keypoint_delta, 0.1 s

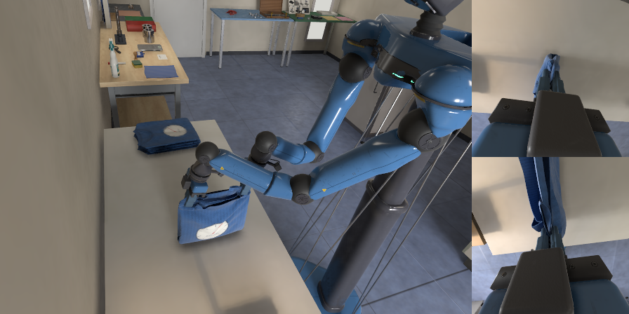R 107 776 831, -24 97 -6, -36 -3 93, 9. L -90 777 751, -26 97 -2, -35 -8 93, 8. Base. Camera 1061, 6 60 80, 99 -10 0

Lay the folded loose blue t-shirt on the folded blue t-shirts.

R501482517490498502492498493 L500481511497499494496498503 B500500500
